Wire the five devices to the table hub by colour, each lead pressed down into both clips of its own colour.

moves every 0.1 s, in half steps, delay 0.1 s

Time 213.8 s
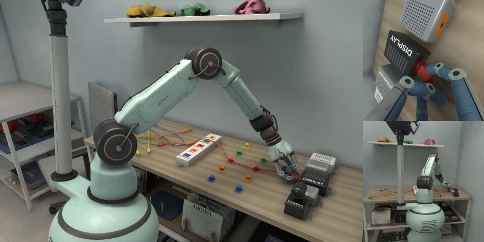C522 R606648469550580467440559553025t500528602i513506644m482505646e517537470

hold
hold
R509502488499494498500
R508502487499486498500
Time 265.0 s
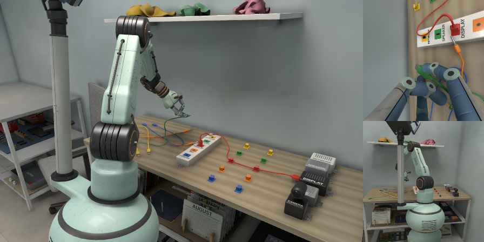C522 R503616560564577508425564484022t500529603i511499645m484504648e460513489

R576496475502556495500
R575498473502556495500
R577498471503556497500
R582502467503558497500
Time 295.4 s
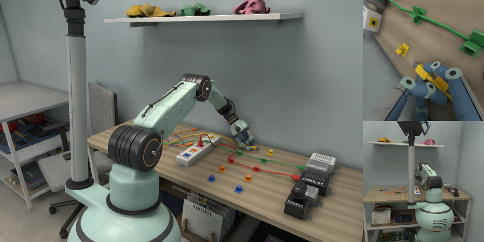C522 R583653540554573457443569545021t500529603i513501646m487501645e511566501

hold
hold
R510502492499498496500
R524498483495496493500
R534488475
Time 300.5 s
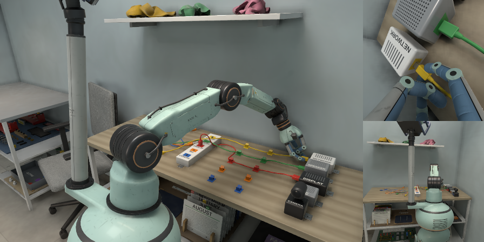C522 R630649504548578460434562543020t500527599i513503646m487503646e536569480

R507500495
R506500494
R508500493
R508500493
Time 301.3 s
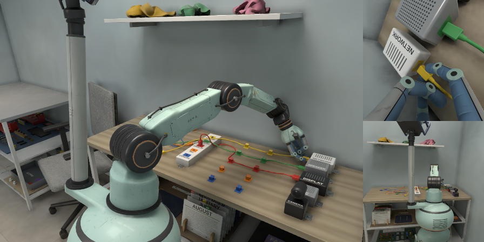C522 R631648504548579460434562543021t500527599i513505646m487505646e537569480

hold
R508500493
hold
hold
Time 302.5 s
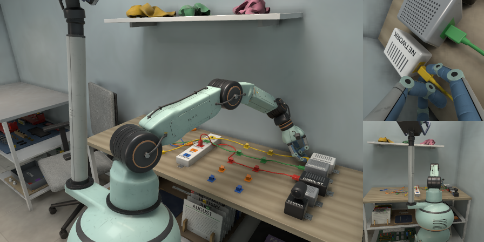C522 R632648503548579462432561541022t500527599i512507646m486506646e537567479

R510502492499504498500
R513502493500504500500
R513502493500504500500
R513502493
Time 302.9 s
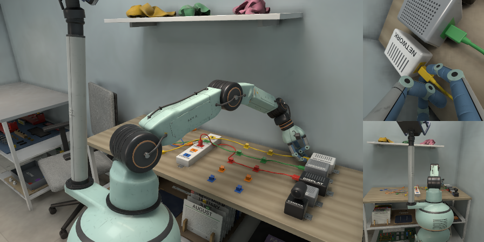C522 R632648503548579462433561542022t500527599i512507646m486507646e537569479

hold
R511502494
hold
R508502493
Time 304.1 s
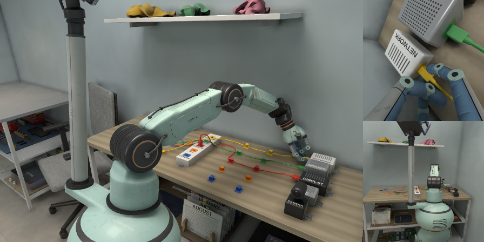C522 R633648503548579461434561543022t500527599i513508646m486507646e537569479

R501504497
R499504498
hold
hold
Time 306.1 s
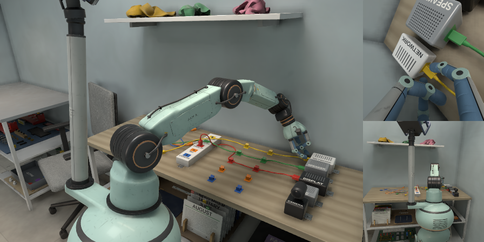C522 R632641502547579461434561544031t500528602i519511647m482510646e536566478

R438444518512516504500t500501500
R409458524519526506500
R389462529524536507500
R380462532526544508500
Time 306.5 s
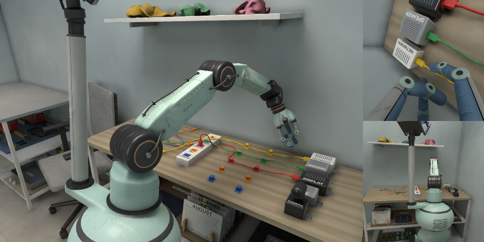C522 R616630507540584463441554559032t500529603i519511647m482510646e529550478

R376460533526548508500
R374460534526552508500
R372464535526556508500
R373468532523560511500
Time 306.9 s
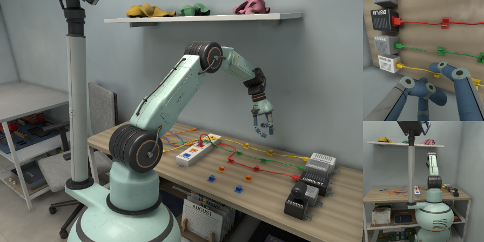C522 R588622514524592469466538586032t500529602i519511647m482510646e518534477

R374474534520562514500
R372480535518562515500
R372486535512560517500
R368490534509562518500
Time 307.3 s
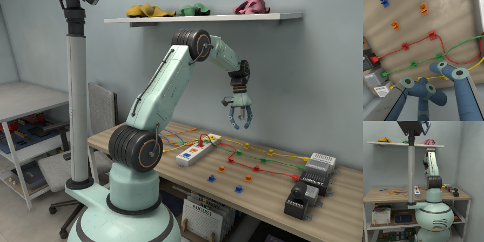C522 R560616521504597476505523597032t500529602i519511647m482510646e508524474

R368496536503562520500
R372500535498560524500
R370502535493556524500
R371504537491552522500
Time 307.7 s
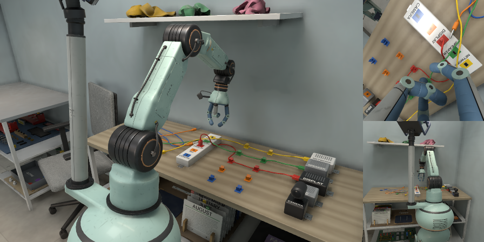C522 R531615528480596481544527586032t500529602i519511647m482510646e501520475

R371506537485548524500
R376514540483544523500
R384528543478540523500
R398544540476534521500
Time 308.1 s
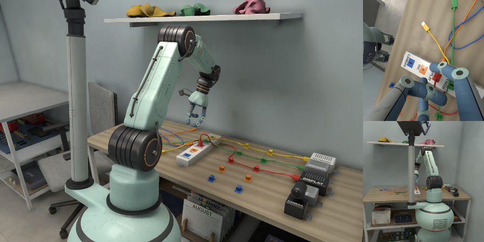C522 R503617536459589480565544562032t500529602i519511647m482510646e496521479

R427560528476528517500
R450572515476526515500
R470576506481520511500
R478574499486512507500
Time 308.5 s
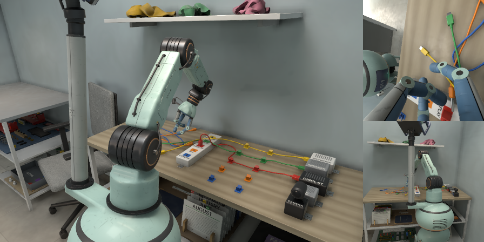C522 R488630541444579474569561539032t500529602i519511647m482510646e496531490

R483566495
R488552496
R492530496
hold
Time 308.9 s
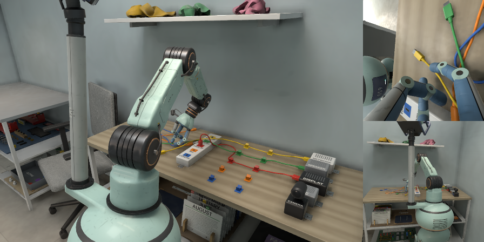C522 R484643540442576472569565533032t500529602i519511647m482510646e498540495

hold
hold
R482504491
R462510482
R454512478499502498500
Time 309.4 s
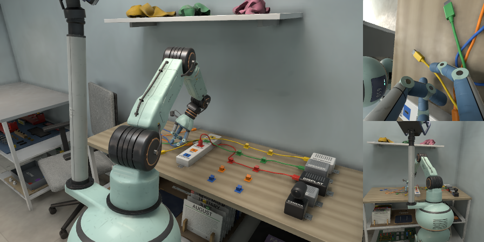C522 R483644539442577473569564533032t500529602i519511647m482510646e497539495

R458516479
R467518484
R477522489502500499500
R487524492
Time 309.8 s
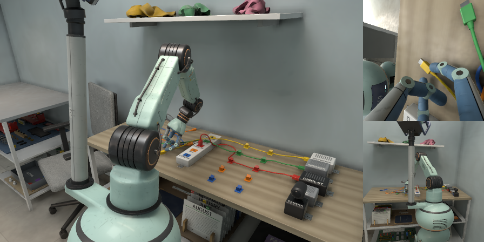C522 R474647535442577473570564532032t500529603i519511647m482510646e493536495

R492522494
R495514498
hold
Ri500501501m500501501
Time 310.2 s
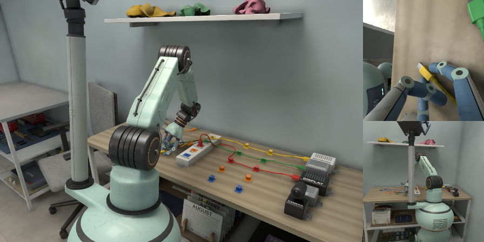C522 R472651534442577474570563533031t500529602i518510646m482510646e493538496

Ri500502501m500502501
Ri491496501m510497501
Ri485493497m515494497
Ri484493496m516494496
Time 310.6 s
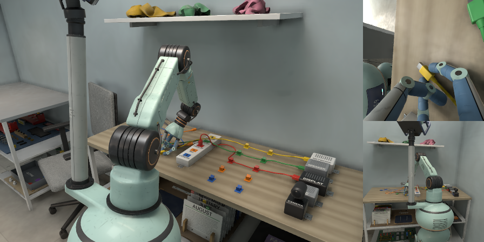C522 R472651534442577474570563533028t500529602i516509647m484509647e493538496

Ri481493492m519492492
Ri482495492m519494492
Ri482497492m518496492
Rm518498492
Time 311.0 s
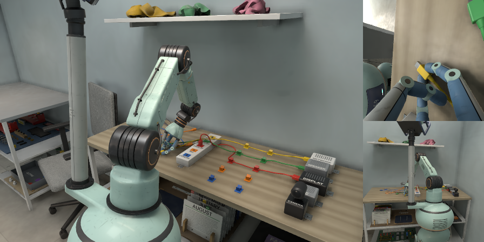C522 R472652534442577474570563533022t500529602i513503648m487503648e493538496

hold
hold
hold
R500486500
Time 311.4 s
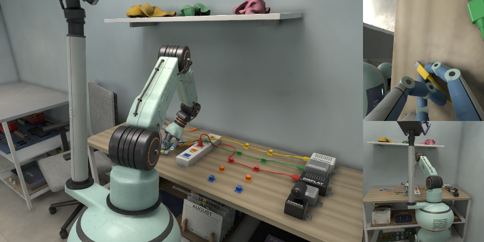C522 R472652534442577474570563533022t500529602i514503648m487503648e493538496

R500472500
R500466500
R500468500
R500480500
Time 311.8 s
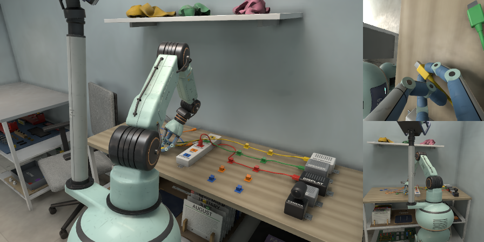C522 R472647534442577474570563533022t500529602i514503648m487503648e492535494

R500494500
hold
R500500500
Ri490499496m509499496
Ri483495490m516495490
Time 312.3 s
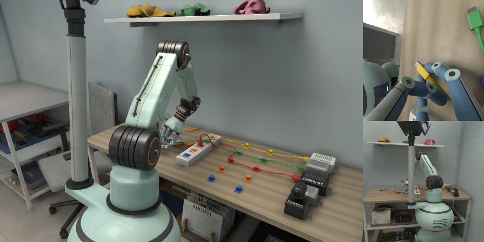C522 R472644534442577474570563533022t500529602i514503648m487503648e492533493

hold
Ri484496491
Ri484498492m516498492
Ri484499493m516499493
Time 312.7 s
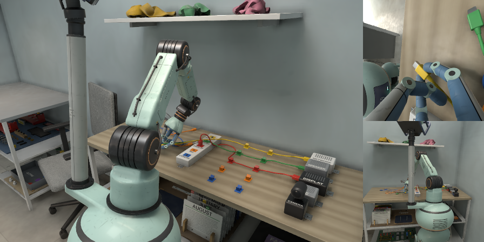C522 R472644534442577474570563533021t500529602i513501646m487501646e492533493

hold
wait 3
R505472502
R513444506499502496500
R531430510497510480500
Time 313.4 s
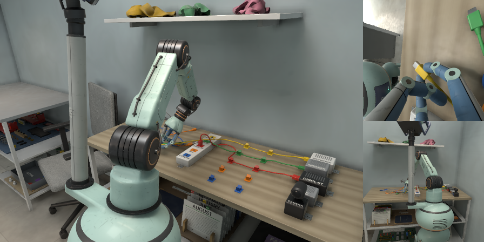C522 R472642534442577473570563533021t500529602i513501646m487501646e492532492

R548432515496520463500
R560438521496524453500
R565448522495526449500
R566456523495528449500
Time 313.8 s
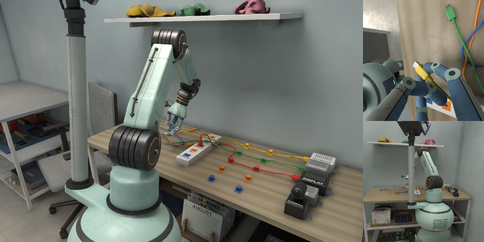C522 R482628537459589478587545522021t500529602i513501646m487501646e489522484

R564460524494528447500
R561464523494528447500
R560468521494526447500
R563472522493526445500
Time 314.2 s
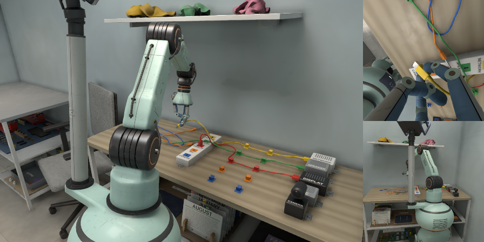C522 R497619542491597479600509500021t500529602i513501646m487501646e485518481

R564478524493528445500
R566482525496528446500
R568484525494526447500
R570488524493526445500
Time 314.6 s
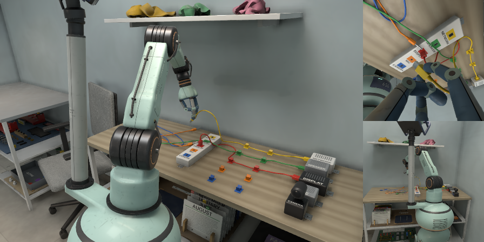C522 R512613547525593473593469480021t500529602i513501646m487501646e483522485

R575494526493526445500
R579504531494526447500
R577518532495526449500
R546550528496518463500
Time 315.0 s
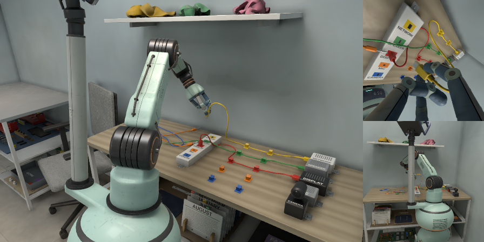C522 R530611553552576462568436465021t500529602i513501646m487501646e483534497

R512580523497508480500
R493584515497502491500
R488574508499500496500
R493562505
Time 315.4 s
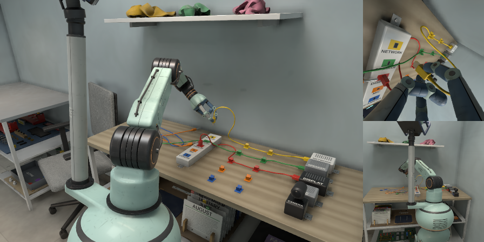C522 R535624558561565454552424461021t500529602i513501646m487501646e484552507

R496552501
R498530501
R498510501
hold
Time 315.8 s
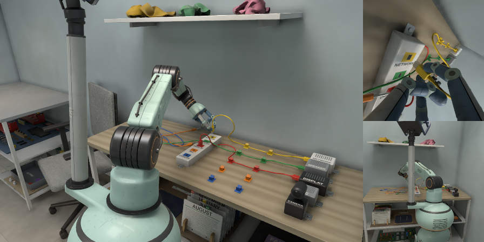C522 R534634559562564455551423461021t500529602i513501646m487501646e483558509

hold
hold
hold
hold
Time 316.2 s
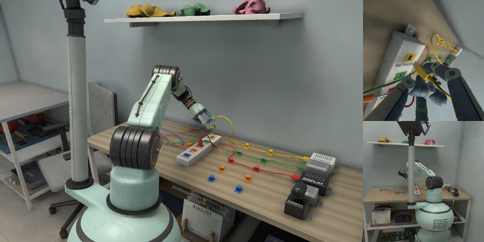C522 R534635559562565455552424461021t500529602i513501646m487501646e483558509

hold
hold
Ri482496489m518496489
Rt500500499m519496488
Ri481496489m519496489
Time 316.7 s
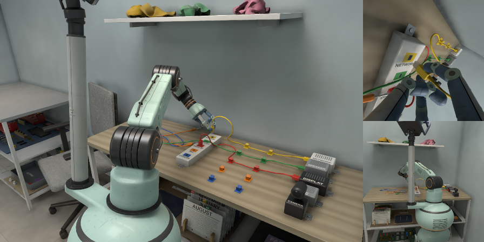C522 R534635559561565455552424461021t500529602i513500646m487501646e483558509

Ri481498490m518498490
Rt500500501
Rm518499491
hold
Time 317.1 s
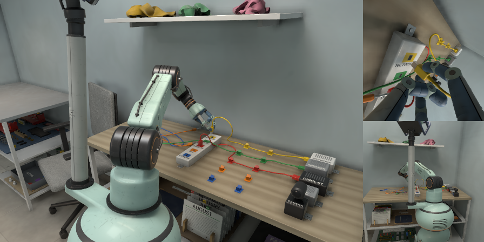C522 R534635559561565455552424461021t500529602i513499645m487499644e483558509

hold
hold
R501508497498498494500
R503514497497496491500
R502516499
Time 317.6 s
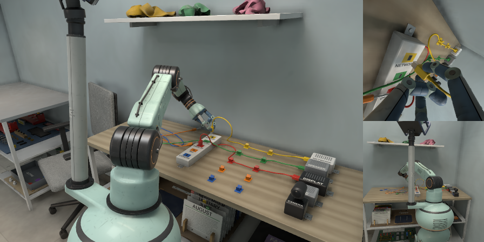C522 R534635558563563455551423462021t500529603i513499645m487499644e483559510

R500514500
R500512500499500498500
R500510500
R500512500
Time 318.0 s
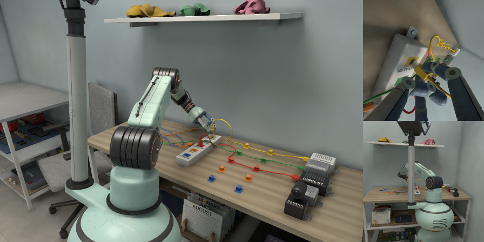C522 R535638558565561455549421463021t500529603i513499645m487499644e483561510

R500512500
hold
R500504500
hold
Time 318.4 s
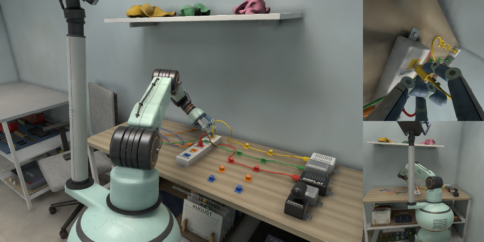C522 R534640558566560455548420463021t500529603i513500645m487500645e483562511

hold
R500504500501504502500
R500506500501506502500
R500508500500506500500
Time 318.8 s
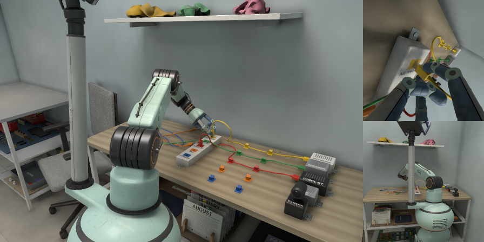C522 R534640558565561454548421463021t500529603i513500645m487500645e483563511

R500510500
R500510500500494500500
R500510500500488500500
R500508500500488500500
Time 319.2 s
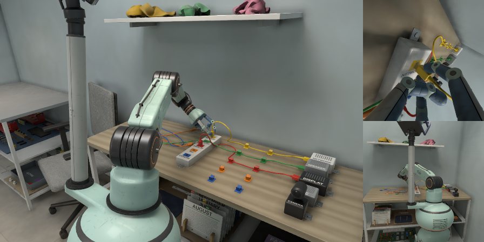C522 R534641558565561454548421462021t500529603i513501645m487501645e483564511

R498510501
R500510500500500500500
R500512500499506503500
R503512501496506506500
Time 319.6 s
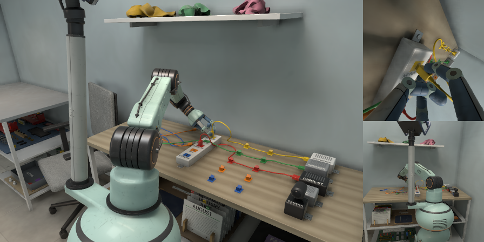C522 R534642559567560457549420465021t500529603i513502646m487502645e482562511

R504512501492502507500
R504512501488500508500
R503512501488500508500
R502512499
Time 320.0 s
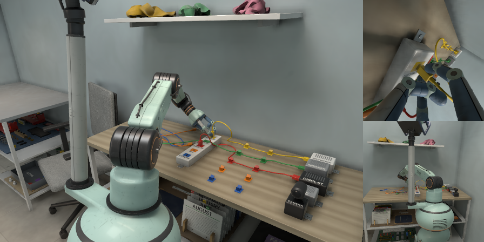C522 R534642559563561452552421468021t500529603i513504646m487503645e483567512

hold
R501514497504500499500
R499514496509500495500
R499514496516500490500
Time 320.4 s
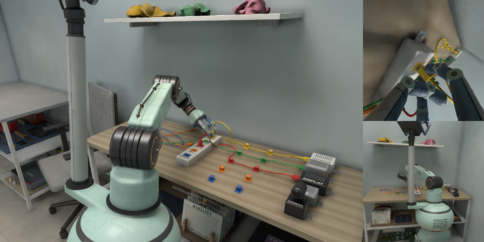C522 R534642559563561451552421469022t500529603i513505646m487504645e483568512

R499514496519500487500
R499514496518500490500
R501514497513500493500
R501512497508500497500
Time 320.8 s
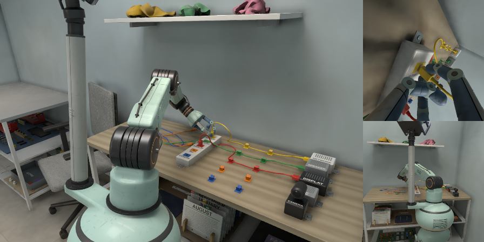C522 R533643559568560458545421459022t500529603i513505646m487506645e482562511

R502512499502500499500
R504512501495500504500
R504512501490500508500
R504512501491500510500
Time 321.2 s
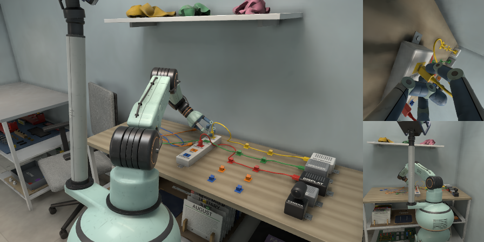C522 R533643559569560459544421458022t500529603i514505646m488506645e482561511

R504512501491500510500
hold
R504512499497500503500
hold
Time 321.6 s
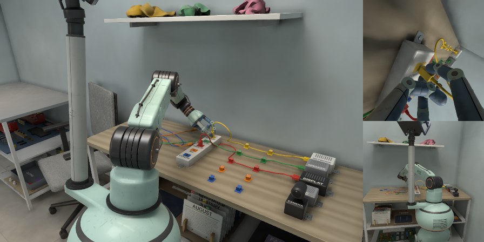C522 R534643559566561456548421463022t500529603i514505646m488505645e482564511

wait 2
Ri481492488m518491489
Ri480491487m520491487
hold
Ri480492488m519492488
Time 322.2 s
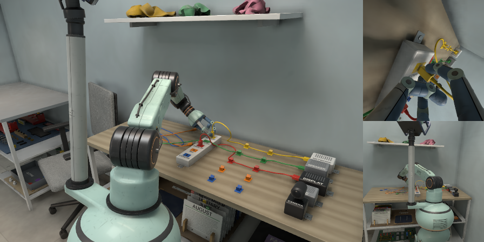C522 R534643559566561455548421463022t500529603i514504645m488505645e482564512

hold
hold
hold
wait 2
R500512500494500506500
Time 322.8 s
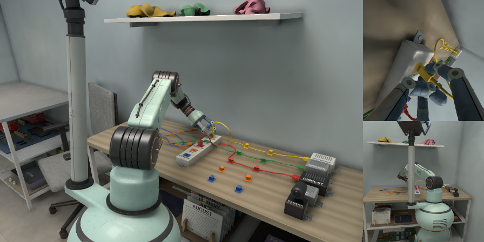C522 R534643559566561455548421463022t500529603i514504645m488505644e483564512

R502514499489500510500
R503514501487500511500
R503514501488500508500
R502514499492500507500
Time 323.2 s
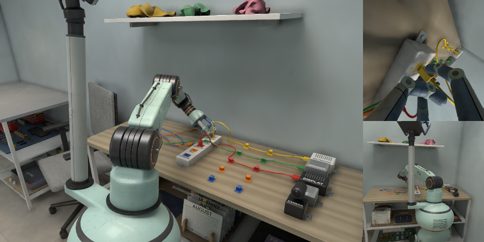C522 R534643559562561451553421469022t500529603i513505644m487504644e483568512

R501514497497500503500
R501514497504500499500
R501514497510500492500
R499514496517500488500
